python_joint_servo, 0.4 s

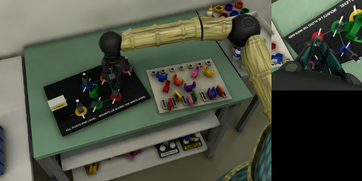R joints 109 18 79 89 108 86 -64, 758 89 910, 0 0 -100, 73 68 0, 20. Torso joints 462. Camera 82 354 1849, 51 -27 -81, -49 -87 -1
arm.servo_j([1.899, 0.309, 1.379, 1.552, 1.882, 1.494, -1.121])
arm.gripper.move(0.020)
torso.move(0.462)

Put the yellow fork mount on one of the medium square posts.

arm.servo_j([1.934, 0.352, 1.375, 1.587, 1.907, 1.507, -1.017])
arm.gripper.move(0.030)
